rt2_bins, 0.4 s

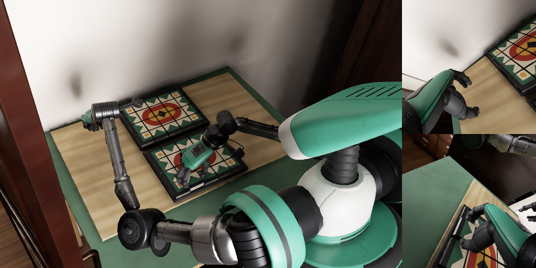R 434 125 45, 1 2 -100, 1 100 2, 47, tips 15 15 124, 24 77 126, 7 77 126, -10 42 56, -22 42 51. L 683 315 113, 0 0 -100, -100 0 0, 57, tips 15 -10 124, 24 -82 125, 6 -83 125, -10 -40 66, -22 -39 59. Base. Camera -202 570 1070, 56 -40 -72, -52 -85 7

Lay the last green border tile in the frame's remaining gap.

0 128 128 128 128 128 128 111 128 124 128 128 132 128 128 132 127 128 129 129 128 128 128 128 128 128 128 128 128 103 128 128 128 128 128 128 128 128 128 128 128 128 128 128 128 128 128 128
